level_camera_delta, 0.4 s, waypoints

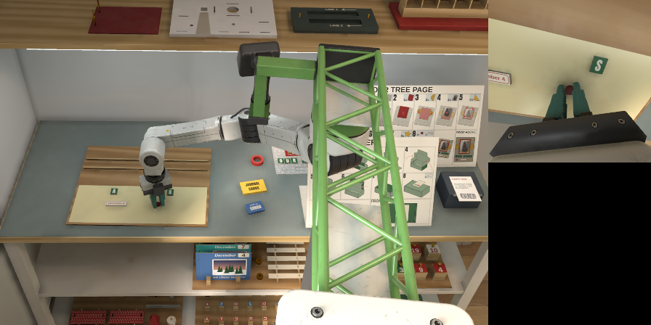R -243 1405 1259, 0 100 0, 92 0 39, 17. Base. Camera 2225, 2 69 72, 100 -3 0

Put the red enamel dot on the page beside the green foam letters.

R507456454500499500494 B500500500
